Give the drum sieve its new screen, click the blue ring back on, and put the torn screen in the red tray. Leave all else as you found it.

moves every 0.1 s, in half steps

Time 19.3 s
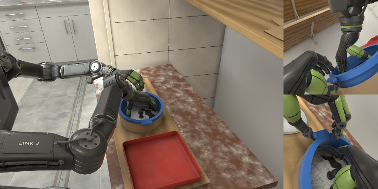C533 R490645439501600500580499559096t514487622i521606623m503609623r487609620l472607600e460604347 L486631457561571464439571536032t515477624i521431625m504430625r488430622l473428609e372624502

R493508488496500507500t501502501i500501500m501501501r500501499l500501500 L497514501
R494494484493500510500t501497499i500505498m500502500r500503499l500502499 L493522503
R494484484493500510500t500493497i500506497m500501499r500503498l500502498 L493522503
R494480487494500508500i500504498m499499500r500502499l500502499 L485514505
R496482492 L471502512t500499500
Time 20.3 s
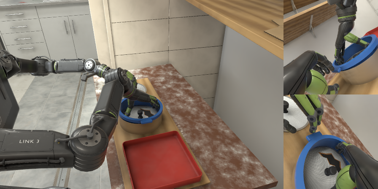C533 R489642436494600496580507560096t513479616i521627609m504622613r487625609l472617592e460601347 L477635465554579470430561536033t515477624i521429625m504429625r488429622l473427609e363618507

Rt502480481i500503497m500512492r500508494l497508491 L495488516512488529500e515444524
R499490497t502478480i500503497m500513491r500509493l497508491 L496488517512488529500
R499472497t505475478m500514491r500509493l497507491 L498490518512486529500
R499454497t508472476i501503498m500514491r500509493l497507491 L499490516512486529500
R499446497t510469474i501503498m501515491r501509493l497507490 L499488516512488529500
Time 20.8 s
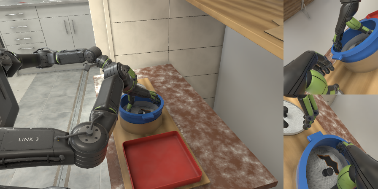C533 R489636436494600496580507560096t508480615i520629607m504624611r487627606l471620589e461599347 L476633471532593485412536532033t515477624i521429625m504429625r488429622l473427609e368609511

R499448497t511467471m501516490r501510493l497508490 L498488518510488528500
R498452499t512465469i501504498m501517490r501511493l497508489 L498490518510488528500
R498462499t514465468i502504498m501517489l496509488 L499490516512488529500
R498480499t515464467m501518488r501511492l496509487 L500490514512488529500
Rt516463466r501511492l496509486 L498492513510490525500
